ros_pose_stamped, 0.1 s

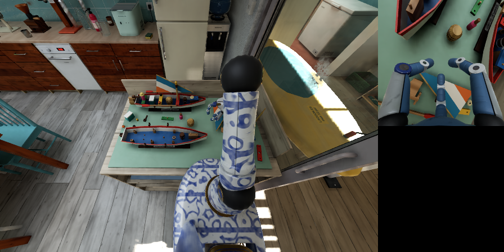R 485 8 980, -2 49 -87, 100 -4 -5, 35, tips 0 -25 146, 22 13 146, -22 13 147. Base. Head 0 57. Camera 10 151 1593, 55 0 -84, 0 -100 0
pose: {position: {x: 0.4850, y: 0.0082, z: 0.9804}, orientation: {x: -0.701, y: -0.666, z: -0.166, w: 0.193}}
gripper: {position: 0.0345}
thumb: {thumb_x: 0.0000, thumb_y: -0.0252, thumb_z: 0.1463}
index: {index_x: 0.0218, index_y: 0.0128, index_z: 0.1464}
middle: {middle_x: -0.0219, middle_y: 0.0126, middle_z: 0.1466}
base: {forward: 0.0000, left: 0.0000, turn_left: 0.000}
head: {pan: -0.003, tilt: 0.993}

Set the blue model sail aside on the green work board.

pose: {position: {x: 0.4990, y: -0.0143, z: 0.9758}, orientation: {x: -0.815, y: -0.502, z: -0.143, w: 0.251}}
gripper: {position: 0.0347}
thumb: {thumb_x: 0.0000, thumb_y: -0.0245, thumb_z: 0.1462}
index: {index_x: 0.0218, index_y: 0.0129, index_z: 0.1463}
middle: {middle_x: -0.0217, middle_y: 0.0120, middle_z: 0.1466}
base: {forward: -0.0001, left: 0.0000, turn_left: 0.000}
